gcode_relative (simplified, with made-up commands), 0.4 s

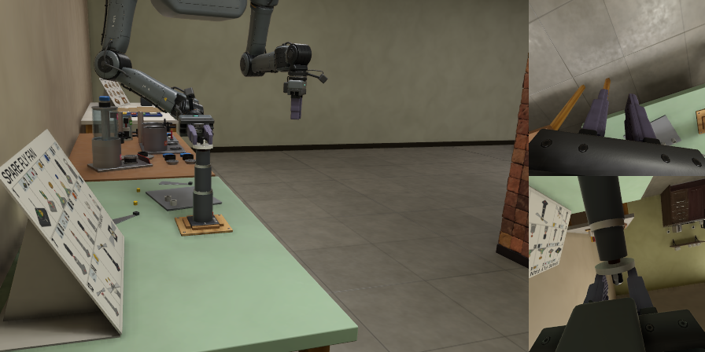R 488 -175 245, 96 -16 -23, 17 99 0, 31. L 264 257 274, -1 0 -100, 74 -67 0, 27. Base. Camera 1653 -607 438, -86 46 -23, 47 88 3

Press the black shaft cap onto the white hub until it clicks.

T1 G91 G1 X0.4 Y0.2 Z11.7 A0.0 B-0.4 C0.0 S30.7
